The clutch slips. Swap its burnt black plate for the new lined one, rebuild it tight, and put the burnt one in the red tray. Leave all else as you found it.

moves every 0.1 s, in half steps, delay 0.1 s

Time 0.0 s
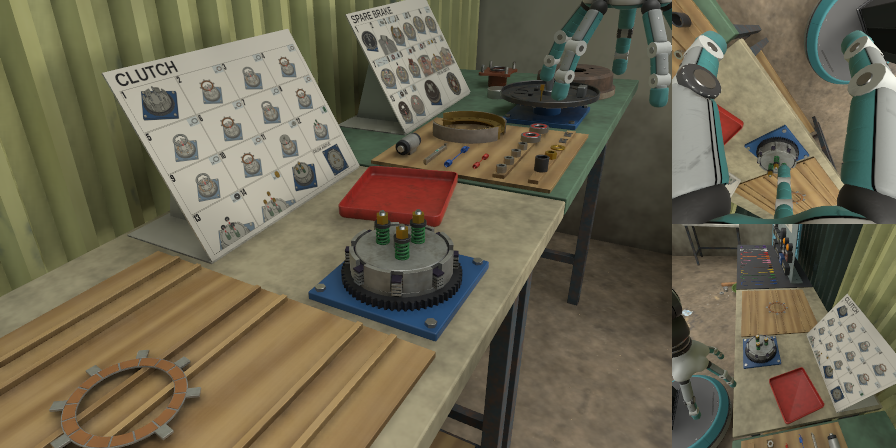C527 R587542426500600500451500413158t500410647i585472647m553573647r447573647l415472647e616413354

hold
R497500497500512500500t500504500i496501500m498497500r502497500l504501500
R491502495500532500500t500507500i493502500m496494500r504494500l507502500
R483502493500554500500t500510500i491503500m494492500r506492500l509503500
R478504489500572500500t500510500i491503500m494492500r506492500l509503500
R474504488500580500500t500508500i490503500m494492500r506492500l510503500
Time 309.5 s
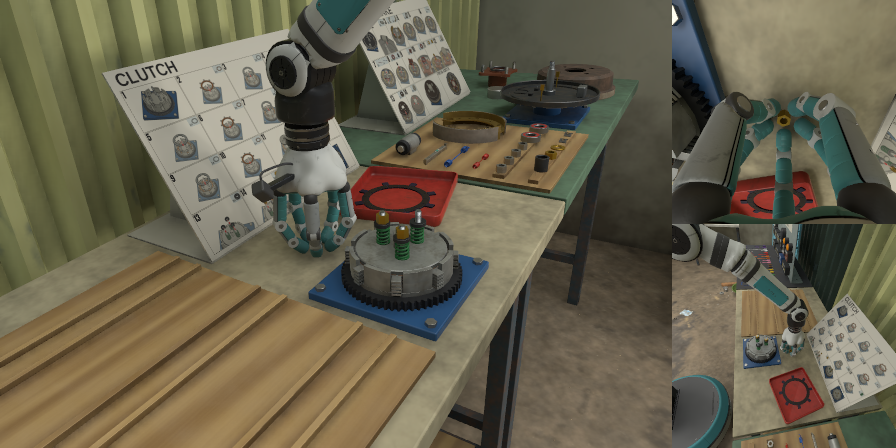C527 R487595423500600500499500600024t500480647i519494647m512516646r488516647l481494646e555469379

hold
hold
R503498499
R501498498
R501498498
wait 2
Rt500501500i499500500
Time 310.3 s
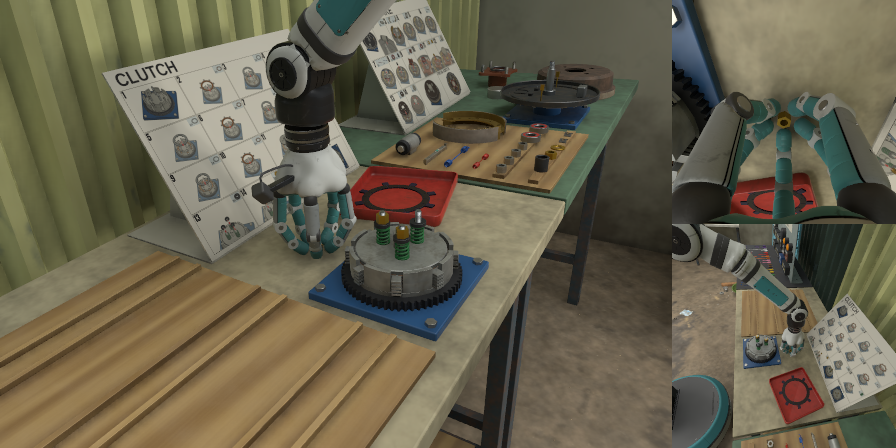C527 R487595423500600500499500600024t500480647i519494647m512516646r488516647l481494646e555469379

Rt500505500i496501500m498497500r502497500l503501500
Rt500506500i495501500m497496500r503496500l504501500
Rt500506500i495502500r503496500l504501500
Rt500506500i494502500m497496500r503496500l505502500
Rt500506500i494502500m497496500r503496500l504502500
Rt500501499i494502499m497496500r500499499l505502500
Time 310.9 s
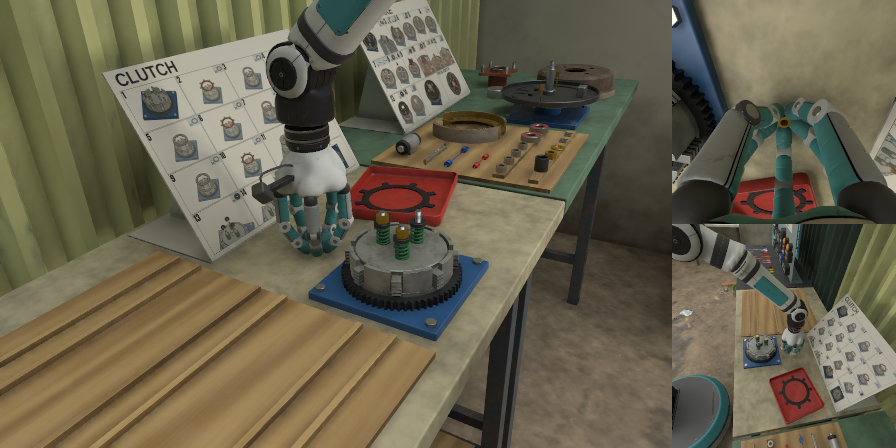C527 R487595423500600500499500600013t500487648i513496647m509512647r491513648l486495647e555469379

Rt500504497i496501497m498497498r503495497l504501498
Rt500509495i490503494m494492494r507490494l509503494
Rt500513493i486504490m491488490r510486490l514505490
Rt500513493i484505490m490487490r510485490l515505490
R503488499499498502500l514505491
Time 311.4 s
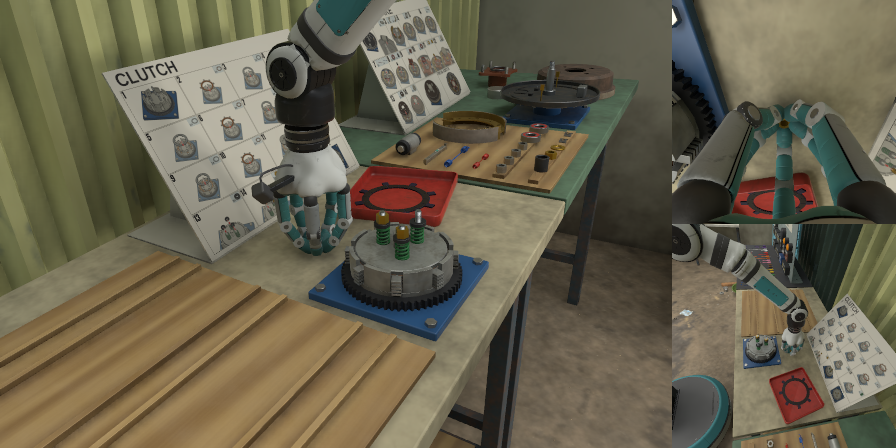C527 R487595423500600500499500600010t500489647i511497646m508510646r492513647l487496646e555469379

R504470499499494502500i486505491m491488491
R509454499500470500500
R514446494500438500500
R521446488500414500500
R526450485500402500500
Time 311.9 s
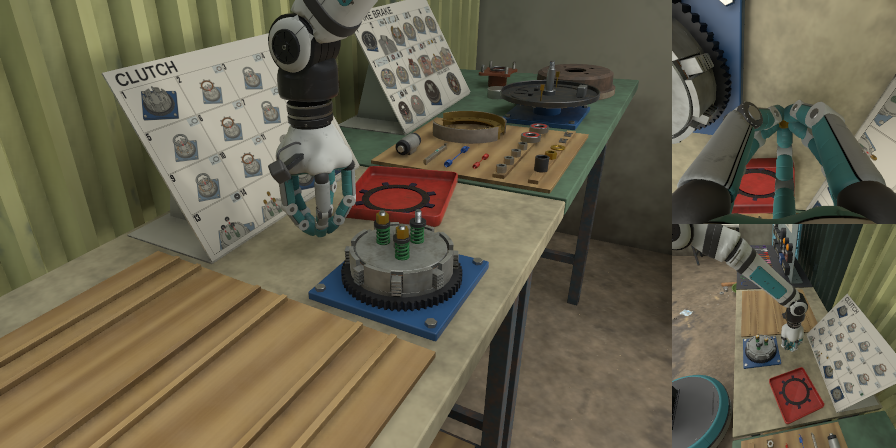C527 R489586422499600500468500595010t500489647i510497646m508510646r492513647l487496646e557463377

R531454482500398500500
R536456480501396498500
R540460479501396498500
R541462475500396500500i487504492r508484490l514506491
R543466476500396500500
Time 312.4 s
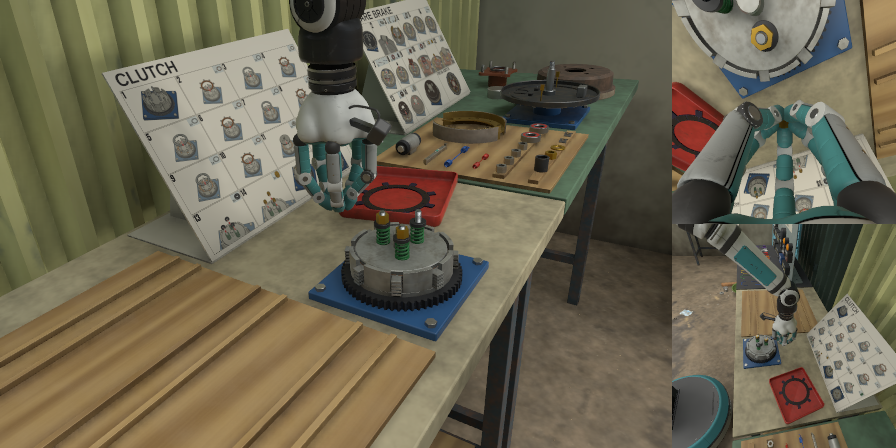C527 R498574417500600500404499529010t500489647i510497646m508510646r492513647l487496646e564449373

R546470474501396498500
R546474474501396498500
R546476472498396499500
R546480474498396499500
R543484476500396500500
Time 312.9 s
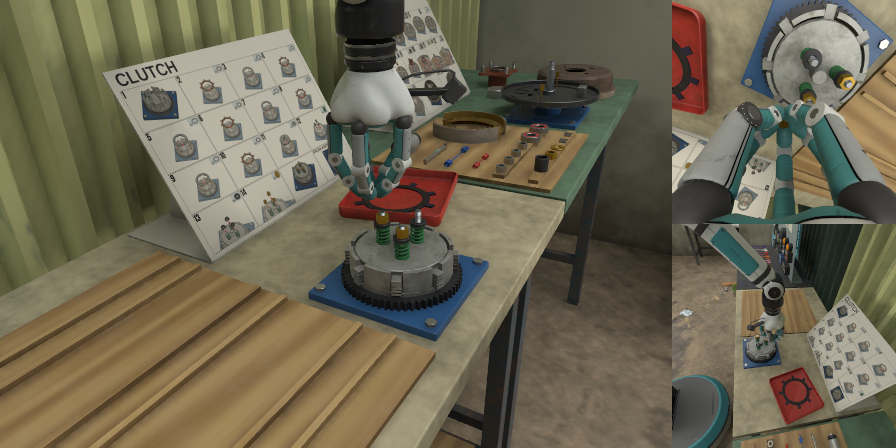C527 R509567409499600500421499438010t500489647i510497646m508510646r492512647l487496646e572437368

R541490477500396500500
R538494478501396498500
R533498481501396498500
R528502484500398500500
R523506486500406500500i487505492m490489491r508483490l514507491
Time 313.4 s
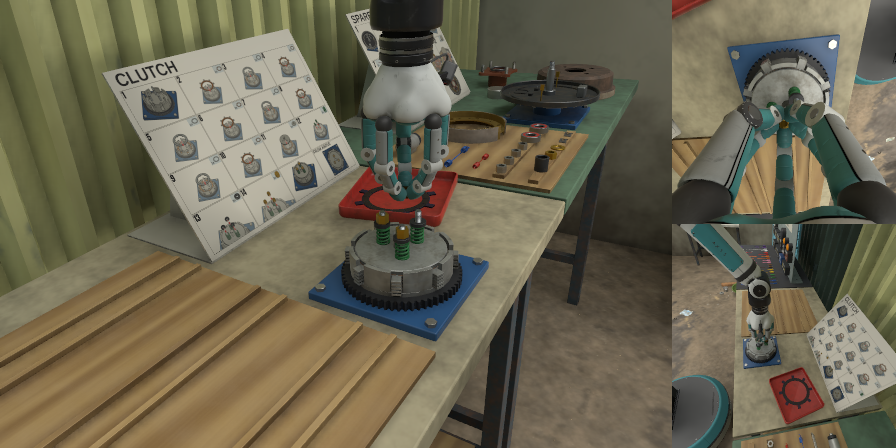C527 R519566403500600500505500400010t500489647i510497646m508510646r492512647l487496646e578431364

R518512491500428500500
R512514495500452500500
R507512498500474500500
hold
hold
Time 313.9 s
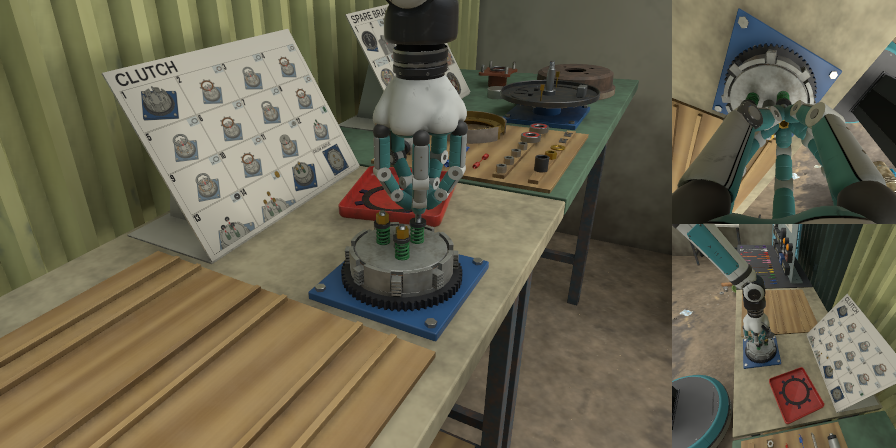C527 R522569402500600500552500414010t500489647i510497646m507511646r491512647l487496646e578430364

hold
R504500501
R503504503
R503508503t499511494i488504493m491488491r509483489
R501508503
R502508501
